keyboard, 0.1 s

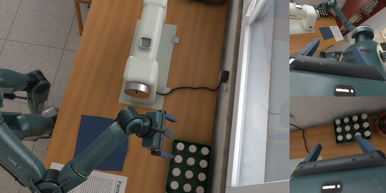R 65 950 185, 59 80 -8, -13 0 -99, 110. L -424 625 609, 37 48 -80, -70 -42 -58, 110. Camera 1122, -2 94 33, 100 2 0

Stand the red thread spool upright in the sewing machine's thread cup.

R> a1 f5 s3
